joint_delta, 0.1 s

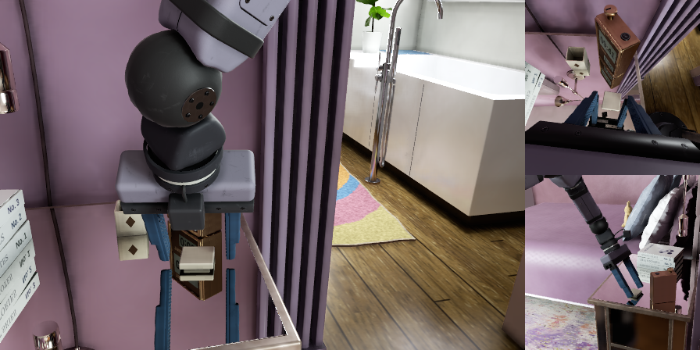R joints 1 65 81 -50 44 126, 547 -158 22, 2 -53 -85, -100 -4 1, 70. Torso joints 708. Camera 488 323 310, -4 -93 -37, -100 3 3

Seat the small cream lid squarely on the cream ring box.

R500502496504504500468
